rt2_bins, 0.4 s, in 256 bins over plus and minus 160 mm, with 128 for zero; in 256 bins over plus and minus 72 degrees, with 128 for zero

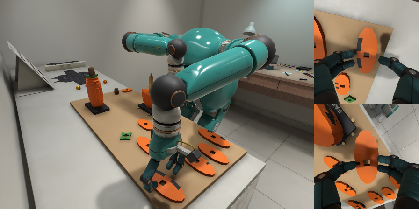R 388 177 879, 0 0 -100, -81 59 0, 44, tips 0 -31 130, 12 30 131, -12 30 131. L 638 404 844, 1 0 -100, 99 14 1, 51, tips 0 35 132, 12 -33 132, -12 -34 133. Base. Camera 853 632 1206, -57 -69 -44, -77 63 1

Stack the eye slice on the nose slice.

0 129 111 165 128 128 67 196 128 128 128 128 128 128 128 128 128 128 128 128 128 128 128 151 128 128 128 128 128 128 128 128 128 128 128 128
